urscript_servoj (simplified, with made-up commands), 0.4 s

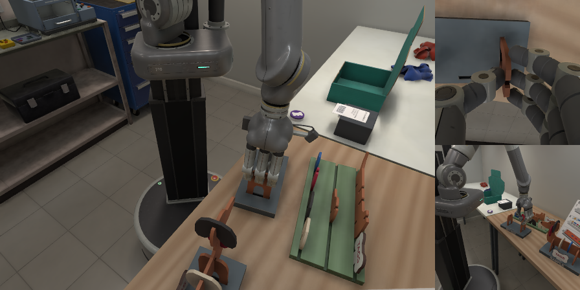R joints -54 34 -22 128 15 22 38, 431 214 970, 10 -5 -99, 88 -46 11, 1, tips 0 -14 176, 30 10 179, 0 10 178, -30 10 178. Torso joints 902. Base. Camera 866 41 1465, -74 10 -66, 13 99 1
servoj([-0.9409, 0.5853, -0.3915, 2.2292, 0.2612, 0.3813, 0.6633])
rq_move(254)
set_thumb([0.000, -0.014, 0.176])
set_index([0.030, 0.010, 0.179])
set_middle([0.000, 0.010, 0.178])
set_ring([-0.030, 0.010, 0.178])
set_torso([0.902])
set_base([0.000, 0.000, 0.0000])

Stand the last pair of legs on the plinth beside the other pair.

servoj([-0.9345, 0.5944, -0.3829, 2.2275, 0.2689, 0.3706, 0.6623])
rq_move(255)
set_thumb([0.000, -0.005, 0.172])
set_index([0.030, 0.004, 0.176])
set_middle([0.000, 0.006, 0.176])
set_ring([-0.030, 0.005, 0.176])
set_base([0.000, 0.000, -0.0001])
